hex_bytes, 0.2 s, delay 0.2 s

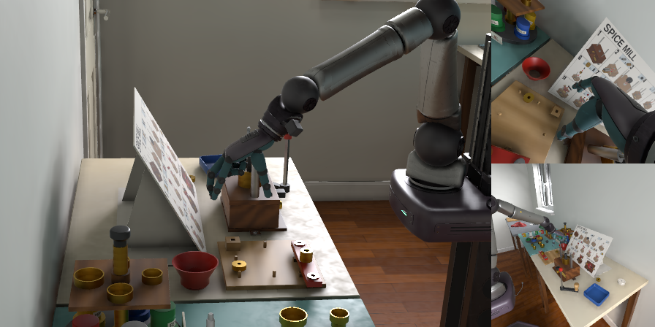R 17 658 1569, 0 100 0, -99 0 -13, 96, tips 15 -10 124, 24 104 125, 6 105 126, -10 40 66, -21 40 59. Base. Camera 801, 1 35 94, 100 -4 0

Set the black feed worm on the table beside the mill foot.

5C377976C800800800000800800800800800800800800800800800800800800800800800800
